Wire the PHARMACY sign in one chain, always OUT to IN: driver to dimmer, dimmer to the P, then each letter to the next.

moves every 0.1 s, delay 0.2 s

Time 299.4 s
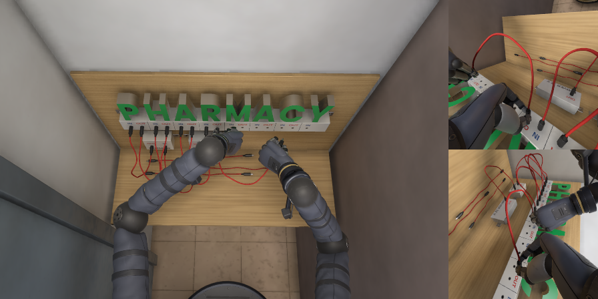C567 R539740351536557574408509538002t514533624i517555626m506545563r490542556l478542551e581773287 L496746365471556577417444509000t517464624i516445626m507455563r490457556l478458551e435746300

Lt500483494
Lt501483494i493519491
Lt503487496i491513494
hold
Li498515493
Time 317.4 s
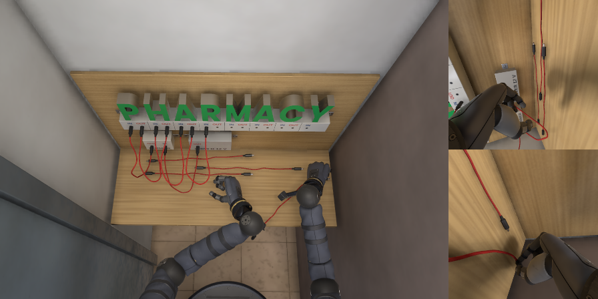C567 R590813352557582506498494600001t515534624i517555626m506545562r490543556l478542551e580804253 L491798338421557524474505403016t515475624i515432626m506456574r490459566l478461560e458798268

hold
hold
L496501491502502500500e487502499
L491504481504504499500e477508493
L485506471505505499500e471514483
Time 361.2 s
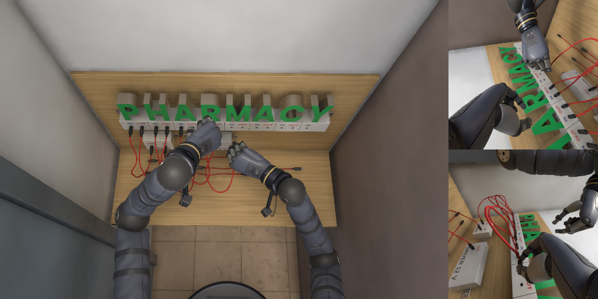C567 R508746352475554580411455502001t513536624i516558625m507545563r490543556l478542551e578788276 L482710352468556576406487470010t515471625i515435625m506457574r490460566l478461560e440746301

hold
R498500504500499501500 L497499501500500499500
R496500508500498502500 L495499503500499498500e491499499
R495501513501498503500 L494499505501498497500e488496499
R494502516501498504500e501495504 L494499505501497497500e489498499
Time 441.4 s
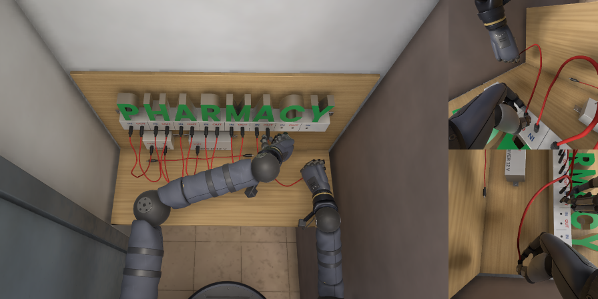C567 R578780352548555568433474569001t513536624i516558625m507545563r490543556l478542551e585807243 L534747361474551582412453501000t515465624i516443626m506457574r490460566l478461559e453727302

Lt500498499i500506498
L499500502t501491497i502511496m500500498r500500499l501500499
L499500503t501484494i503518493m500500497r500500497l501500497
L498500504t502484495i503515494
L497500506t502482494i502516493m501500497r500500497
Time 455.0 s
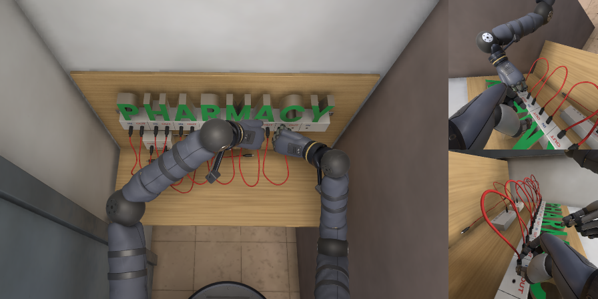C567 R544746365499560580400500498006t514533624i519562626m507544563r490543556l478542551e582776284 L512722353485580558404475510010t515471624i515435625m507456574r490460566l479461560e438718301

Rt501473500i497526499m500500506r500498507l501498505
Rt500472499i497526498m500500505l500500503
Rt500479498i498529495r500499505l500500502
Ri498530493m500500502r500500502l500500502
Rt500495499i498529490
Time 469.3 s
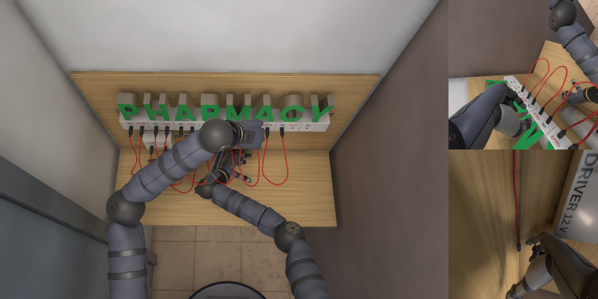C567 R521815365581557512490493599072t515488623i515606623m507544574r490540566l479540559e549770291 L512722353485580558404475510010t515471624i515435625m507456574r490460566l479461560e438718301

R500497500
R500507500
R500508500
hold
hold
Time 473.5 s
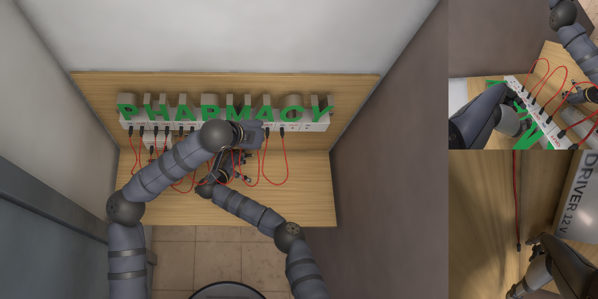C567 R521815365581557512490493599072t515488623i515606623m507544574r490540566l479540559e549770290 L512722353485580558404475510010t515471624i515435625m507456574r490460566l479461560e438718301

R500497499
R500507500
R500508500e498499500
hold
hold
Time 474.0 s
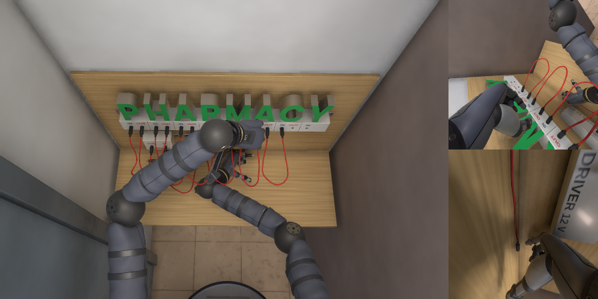C567 R521815365581557512490493599072t515488623i515606623m507544574r490540566l479540559e549770291 L512722353485580558404475510010t515471624i515435625m507456574r490460566l479461560e438718301

hold
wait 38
R501504503499500500500
R501507505498500500500
R500508503498500500500
R500507501
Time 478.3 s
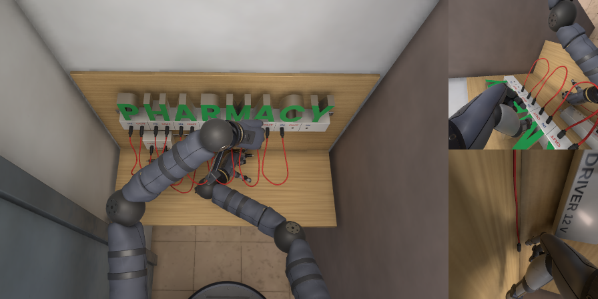C567 R521816366581557511490494599072t515488623i515606623m507544574r490540566l479540559e547770290 L512722353485580558404475510010t515471624i515435625m507456574r490460566l479461560e438718301

hold
R500501500
hold
hold
hold
hold
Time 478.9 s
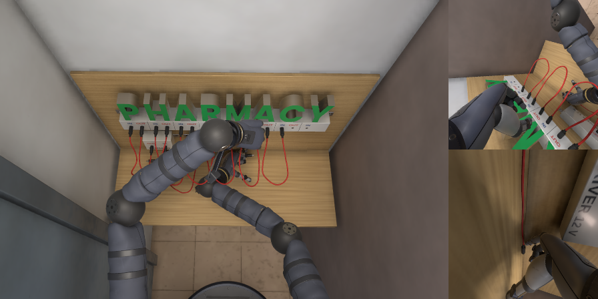C567 R521819366581557510490496599072t515488623i515606623m507544574r490540566l479540559e546770290 L512722353485580558404475510010t515471624i515435625m507456574r490460566l479461560e438718301

hold
Rt500511502i500488502
Rt500516502i500483502
Rt500515501i500484501
Rt500510500i500489500
Rt500509499i500489500
Rt500512500i500488500
R500500500501500500500t500512500i500488500
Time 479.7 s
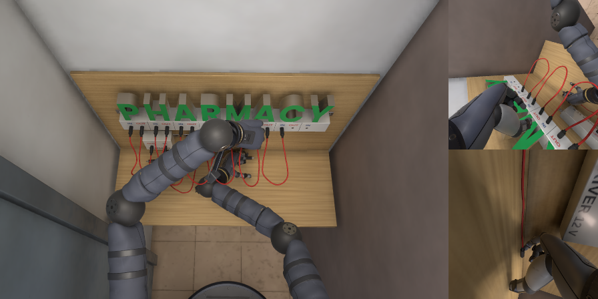C567 R521819366581557510490496599045t515505625i515587625m507544574r490540566l479540559e546770290 L512722353485580558404475510010t515471624i515435625m507456574r490460566l479461560e438718301

Rt500511500i500488500
Rt500509500i500488500
Rt500509500i500501500
Rt500503500i500498500
Rt501510498i502486497m500500499r500500499l500500499
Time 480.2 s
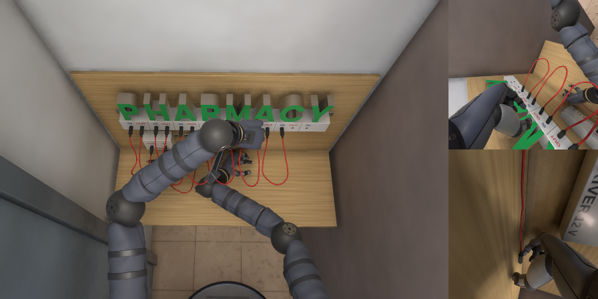C567 R521819367581557511490495599021t515521625i515569626m507544574r490540566l479540559e546770290 L512722353485580558404475510010t515471624i515435625m507456574r490460566l479461560e438718301

R500500499t503525491i505468489m500500497r500500497l500500498
Rt500502500i500498500m500500501r499500500l500499500
Rt500506499i500498499m500500501r499500500l501500500
R500501500t501508498i500495499m500500497r500500497l501501498
R500501500501500500500t500497502i499506502m499500501r500500501l500500501
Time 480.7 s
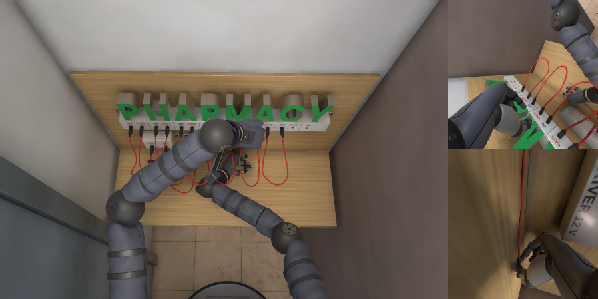C567 R521819366581557511490495599004t515532623i517558623m507544573r490540565l478539558e546770290 L512722353485580558404475510010t515471624i515435625m507456574r490460566l479461560e438718301

Rt500494502i499509503
Rt500493502i499510502m500500502r500500502l500500502
Rt500495501i499504501m500500501l501500501
Ri499501500
Ri500499500
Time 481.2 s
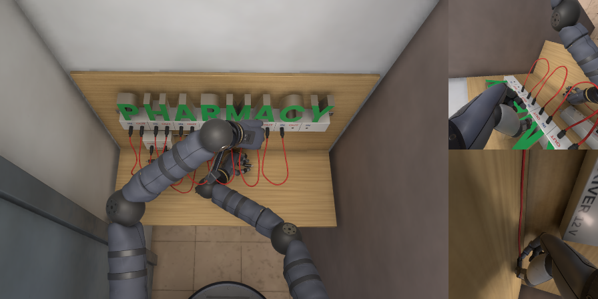C567 R521819366581557511490494599011t515529624i515566626m506544574r490540566l478539559e546770290 L512722353485580558404475510010t515471624i515435625m507456574r490460566l479461560e438718301

Rt501498500
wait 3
R497501501501503500500t501504500i500494500
R494502501501506500500t501505500
R494502500500506500500t501506500i500493500
R497502500500504500500t502506500i501493500
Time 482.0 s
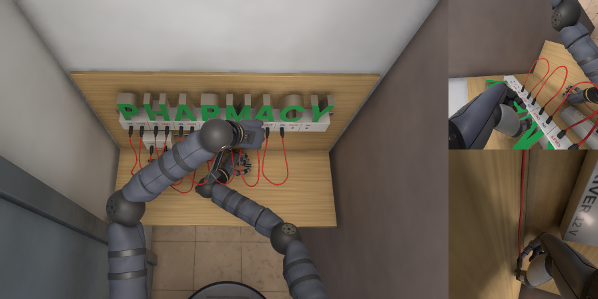C567 R520819367582557509493493600011t513528624i515563626m506543574r490540566l479539560e542770289 L512722353485580558404475510010t515471624i515435625m507456574r490460566l479461560e438718301

R500502501500502501500t502505500i501493500
Rt502506500i501492499
Rt502506500i501492499
Rt503505498i502491497m500500499
Rt503510496i502486495m500500497r500501498l500500498
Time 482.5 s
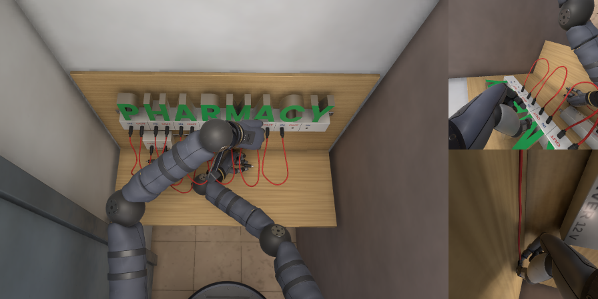C567 R519819367582557505499493600002t513533625i516558627m506543574r490540566l479539560e538769288 L512722353485580558404475510010t515471624i515435625m507456574r490460566l479461560e438718301

Rt504515495i503484494r500500497
Rt504516495i503487495m500500497l501500497
Rt504516495i502488495m500500497r500500497
Rm500500497r500500497l501501497
R500503499
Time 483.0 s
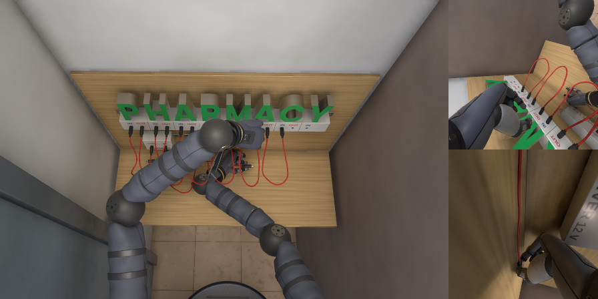C567 R519819367582557505499493600002t513532625i517553626m506544571r490540563l479539557e538769288 L512722353485580558404475510010t515471624i515435625m507456574r490460566l479461560e438718301

Ri502489495m500500497r500500497l500500498
Rm500500497l500500498 Le506509502
Le515522504
Rm500500497r500501498l500501498 Le521527504
Le524524503
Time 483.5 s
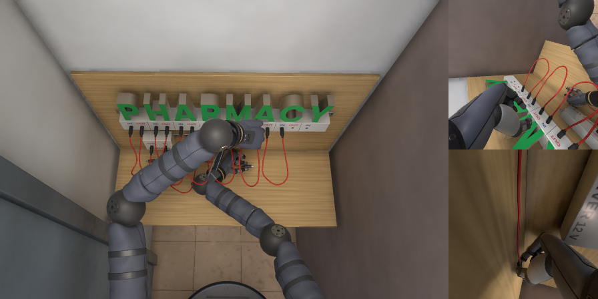C567 R519819367582557505499493600002t513532625i516553626m506544566r490540559l479540554e538769288 L512722353486580558404475510010t515471624i515435625m507456574r490460566l479461560e441723302

Le525522502
Rm500501498r500501498l500501499 Le526519500
Le526519498
Le527516497
Ri502489496r499501499l500500499 L501500500e522511497
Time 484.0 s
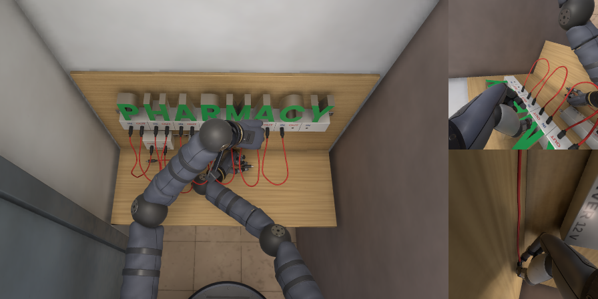C567 R519819367582557505499493600002t513532625i516553626m506544563r490541557l478541552e538769289 L512722353486580558403476510010t515471624i515435625m507456574r490460566l479461560e455735302

Le511506498
hold
hold
L500500500499500500500
Lt500501500i500499500
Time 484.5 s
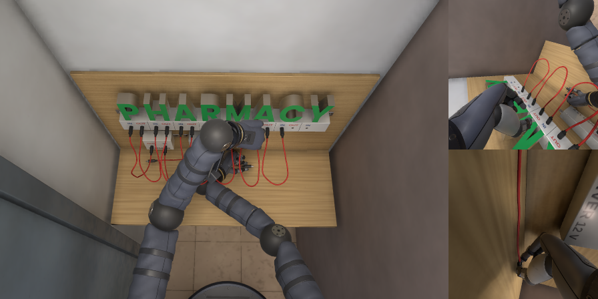C567 R519819367582557505499493600002t513532625i516553626m506545563r490542556l478541551e538769289 L512722353485580558404475509010t515471624i515435625m507456574r490460566l479461560e460738301

R504498499t506522493i503485494r500501500 Lt500504500i500496500
R509492498t506524492i503484493
R521489499499497501500t505520494i502487495 Le495497501
R535491498498493503500t504514496i499493497
R541494496498492504500 L503502496501499499500
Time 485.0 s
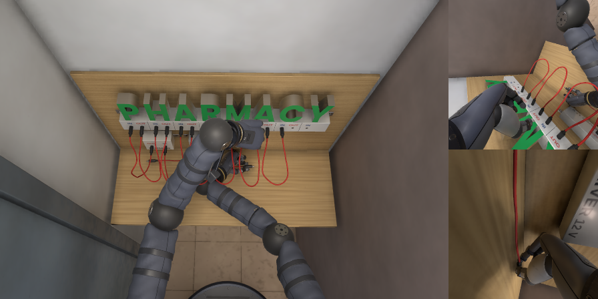C567 R522817366582558505498494600001t514533625i518554626m506545563r490543556l478541551e546770290 L512722353486580558404476510015t515474624i515432625m507456574r490460566l479461560e460737302

R538496496498493504500t504513496i501488495 L506507491501497498500e493509500
R529497497498494503500t503511497i502489496 L506508490501497499500e490505501
R519498498498496502500t502510497i502490497 L502506493501497499500e490502501
R510499499499498501500t500510497 L500503496
L500501498
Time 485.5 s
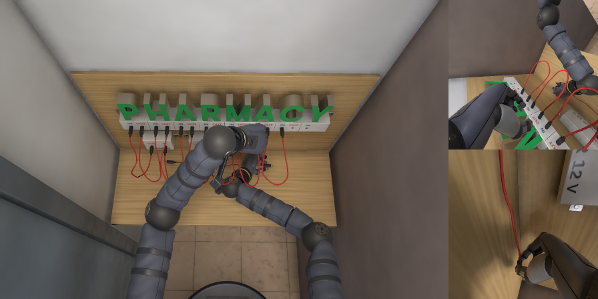C567 R540815365576563514485496599002t516534624i516556626m506545563r490543556l478541551e574771290 L514725350484580558403477506016t515475624i515432625m507456574r490460566l479461560e456739302

hold
hold
L500500500
hold
Re499505497
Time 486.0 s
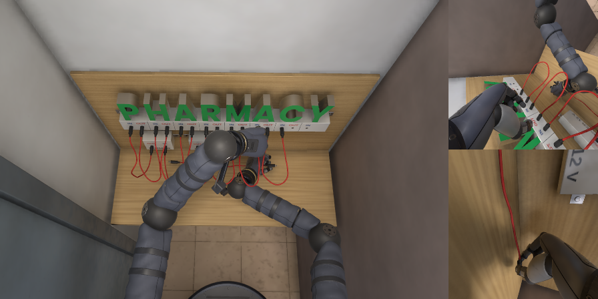C567 R542815365576564514484497599002t515534624i517556627m506545563r490543556l478541551e575771290 L514725350484580558403477505016t515475624i515432625m507456574r490460566l479461560e456740302

Re497516491
Re494524487
Ri501488496e491526485
Ri501489496e489524484
Re486523483
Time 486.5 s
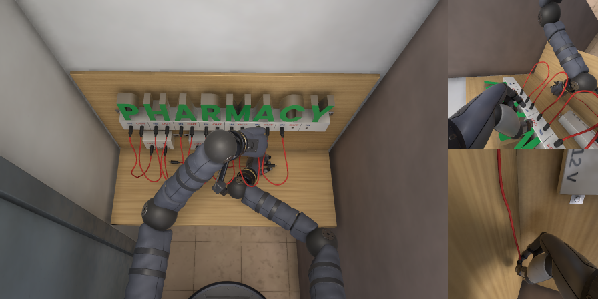C567 R541815365576564514484497599002t515534624i517556627m506545563r490543556l478541551e572779285 L514725350484580558403477505016t515475624i515432625m507456574r490460566l479461560e456740302

Re484523483
Ri502489496e482521483
Rt500510497i502490497e480519482
Re478517482
Rt500511497i501489497e477516483
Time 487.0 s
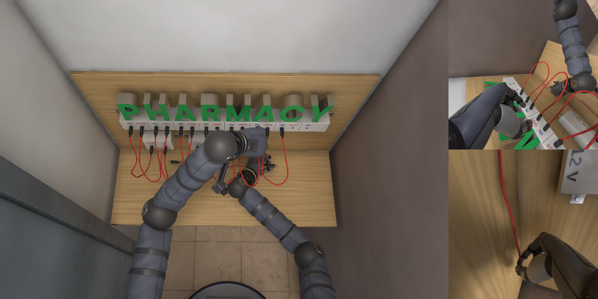C567 R542815365576564514485497599002t515534624i516556626m506545563r490543556l478541551e563791276 L514725350485580558403477505016t515475624i515432625m507456574r490460566l479461560e456739302

Rt501510497e483510488
hold
hold
hold
R507500499500498500500 L503504495501498499500e494503500
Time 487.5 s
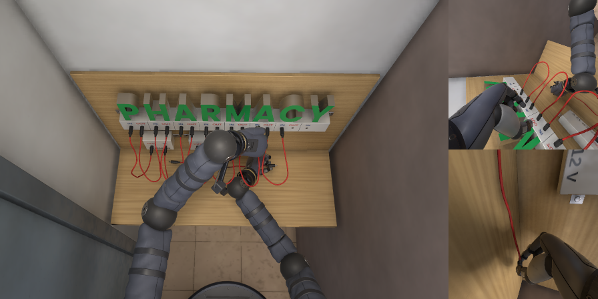C567 R541815365576564514485497599002t514534624i516556627m506545563r490543556l478541551e556795271 L514725350485580558403478505016t515475624i515432625m507456574r490460566l479461560e456740302

R515500498499496501500 L506509489502496499500e488505500
R524499497498495502500 L509513483502495498500e485506500
R528497497498494503500e536502496 L512516479503494497500e485505500
R531496498499494504500e543499497 L513520476503492497500e484503500
R531497498499494504500e540498495 L513521476503492497500e485500500
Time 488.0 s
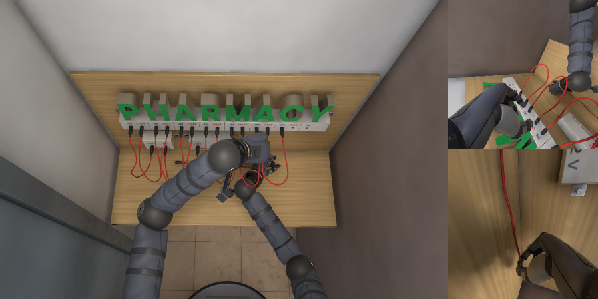C567 R549814364574565517479498598002t514534624i516556627m506545563r490543556l478541551e567797268 L517730344483578560402480498016t515475624i515432625m507456574r490460566l479461560e450742302

R525498498498495503500 L510517481502493497500e488498500
R517499498498496502500 L506511487501495498500e492496500
R508499499 L502506493e495496500
L501502498e498499500
Le499500500
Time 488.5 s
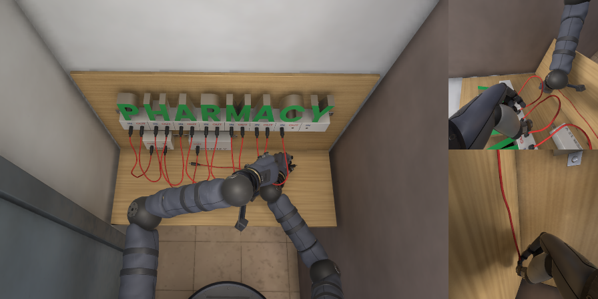C567 R562814363568570522470499595002t514534624i516556627m506545563r490543556l478541551e580796266 L522738334479577561402484486016t515475624i515432625m507456574r490460566l479461560e445740302

R500500500
Re498504500
Re489510496
Re478513491
Re472513489
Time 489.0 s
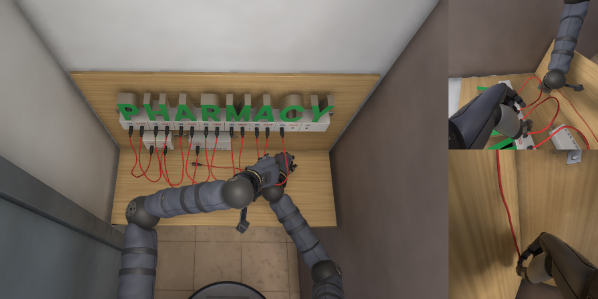C567 R562814363568570522470499595002t514534624i516556627m506545563r490543556l478541551e579798265 L523739334479577560402484486016t515475624i515432625m507456574r490460566l479461560e445741302

Re470512489
Re469510489
Re474507491
hold
hold
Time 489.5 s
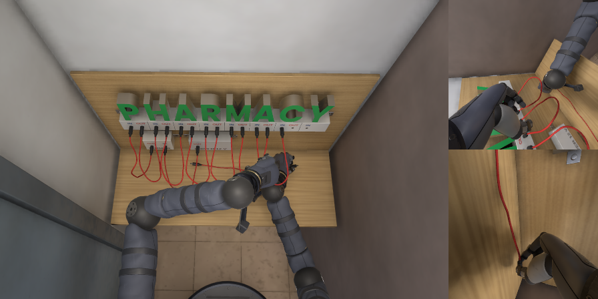C567 R562813364568570522470499595002t514534624i516556627m506545563r490543556l478541551e563803260 L522738334479577560402484486016t515475624i515432625m507456574r490460566l479461560e445740302

hold
hold
R506499499500499500500 L502505494501498499500e495497500
R512498499500498501500e517500499 L505511488502496498500e492493500
R519498498499496502500e530498499 L508516483503494498500e493490501
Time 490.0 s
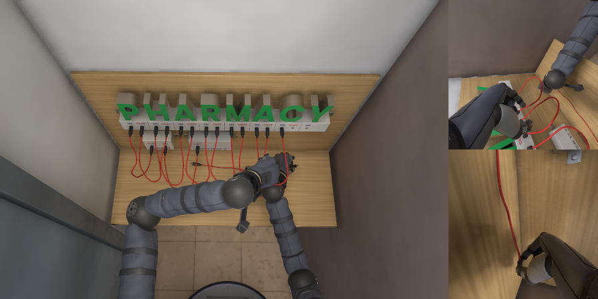C567 R562813364568570522469499595002t514534624i516556627m506545563r490543556l478541551e563803259 L523739334479577560402485486016t515475624i515432625m507456574r490460566l479461560e444740302

R524498498499495503500e536496498 L510521478504492498500e500496500
R524497498499495503500e530496496 L512529473504490497500e507506500
R519498498499496502500e521498496 L512537469505488495500e511505500
R511499499 L508541468505487495500e515507499
L503542471505486496500
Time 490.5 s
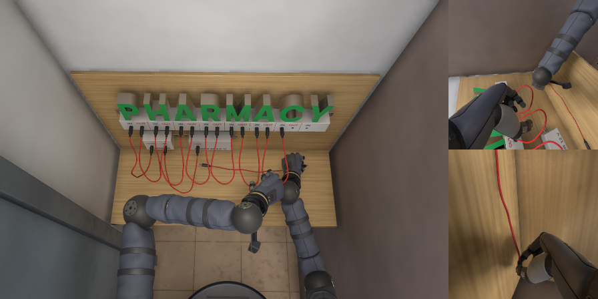C567 R573812363564572526462500593002t514534624i516556627m506545563r490543556l478541551e578802258 L528751322474574562405491471016t515475624i515432625m507456574r490460566l479461560e445739302

L498545475505487496500
L493547480505487497500
L485546488504488498500
L477544495504489499500
Rt500510497i502489496 L471542503504490500500e481520495
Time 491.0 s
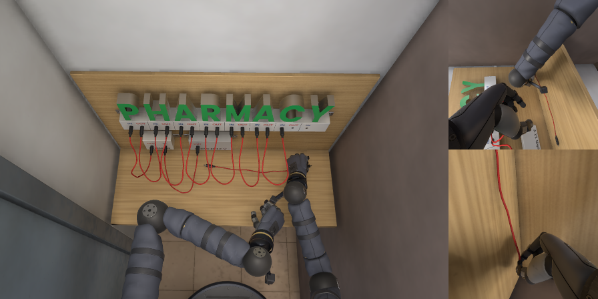C567 R574812363563573527461500592002t514534624i516556627m506545563r490543556l478541551e579801257 L526775309463570561415501448016t515475624i515432625m507456574r490460566l479461560e451752300

L469540511503490500500e477516495
R500499500 L470536519502489501500e477520492
L471533525502487501500
L473530532502485502500
L475526537502484502500
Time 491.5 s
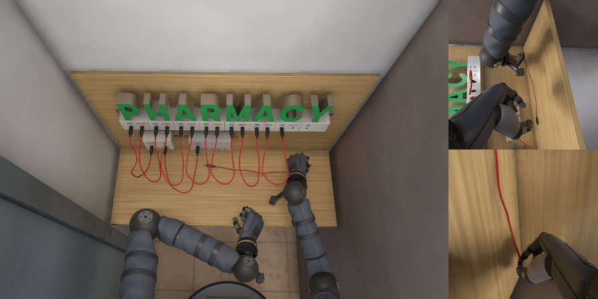C567 R574812363563573527461500592002t512533624i516555626m506545563r490543556l478541551e579802258 L510797314451567557427504432016t515475624i515432625m507456574r490460566l479461560e440763296

L478522540502483502500
Rt503510497i501491497 L480518543502483502500
L483514545501483502500e509500501
L485512545501483502500e514499502
L487510546502483503500e521499502
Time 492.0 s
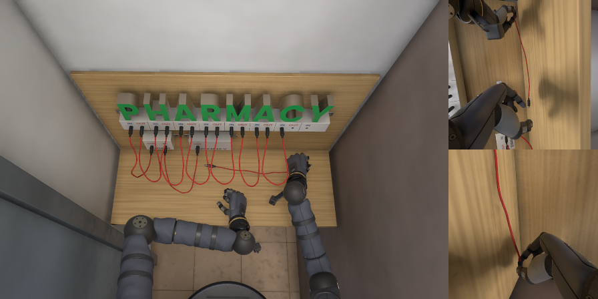C567 R574812363563573527462500592002t512533624i516555626m506545563r490543556l478541551e579802258 L497809335433562540452505413016t515475624i515432625m507456574r490460566l479461560e439766294

L488508546502483503500e525499502
L490506542501485502500e528497502
L492504536501488501500
L495502527501491501500
L497501518501494500500
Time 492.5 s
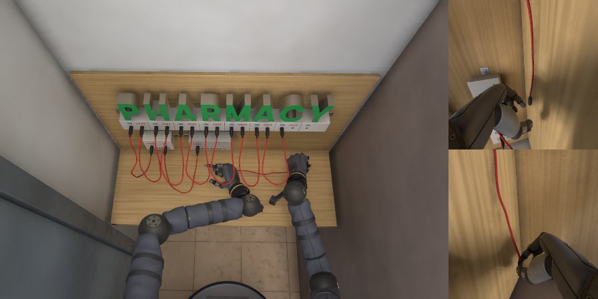C567 R574812363563573527462500592002t512533624i516555626m506545563r490543556l478541551e579802258 L489814358421558518481505402016t515475624i515432625m507456574r490460566l479461560e452765295

L499500509501497500500
hold
hold
hold
L502506502500502500500t500495500i500504500
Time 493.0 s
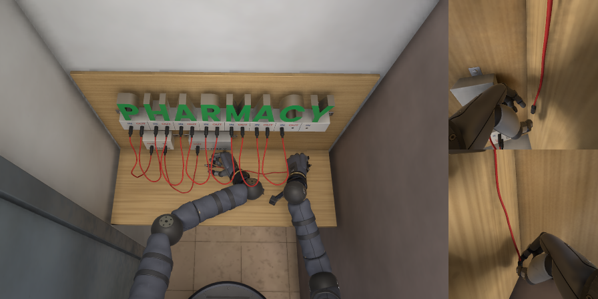C567 R574812363563573527462500592002t512533624i516555626m506545563r490543556l478541551e579802258 L488815364419557512489506401016t515475624i515432625m507456574r490460566l479461560e457765295

Rt504511497 L504511504500503500500
L503512502500503500500t500495500i500504500
L501509500t500496500i500505500
L500505500501501500500t500496500
Lt500496500i500505500
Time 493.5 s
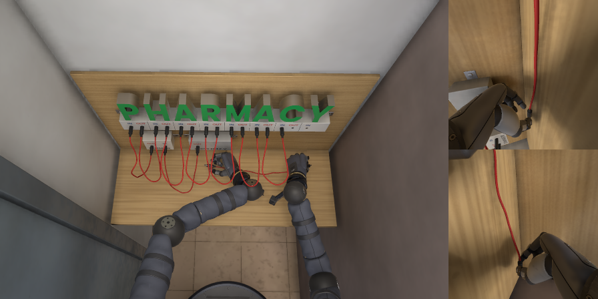C567 R574812363563573527462500592002t514533624i516555626m506545563r490543556l478541551e579802258 L489819365420557515485506401009t515470624i515435625m507456574r490460566l479461560e459767294

Lt501496500i501505500
Lt501495500i501505500
Lt501495500i501505500
Lt501498499i500502499
Lt501494498i501507498m500500499r500500499l500500499
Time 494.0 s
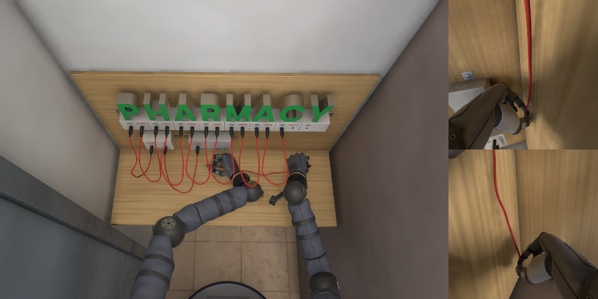C567 R574812363563573527462500592002t514533624i516555626m506545563r490543556l478541551e579802258 L489820365420557516485506401002t514466625i516441626m506456574r490460566l479461560e459767294

Lt501493497i501508497m500500497r500500497l500500497
Lt501494498i501506498
Lm500500497r500500497
Rt501511497 Lm500500497r500500497l501499498
Re489504498 Lm500500497l501499498
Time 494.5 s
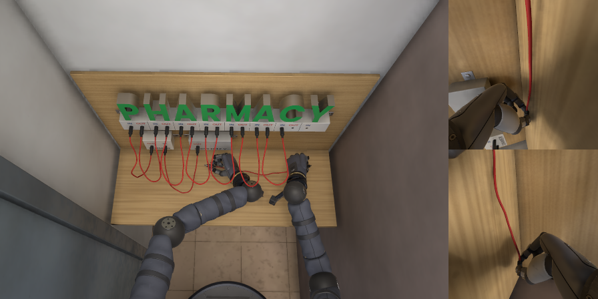C567 R574812363563573527462500592002t514533624i516555626m506545563r490543556l478541551e579802258 L489820366420557516485506401001t514465624i516443625m507456571r490460563l479461557e459767294

Re478507496
Re473507496 Lm500500497r500499498l500500498
Re477505497
hold
hold
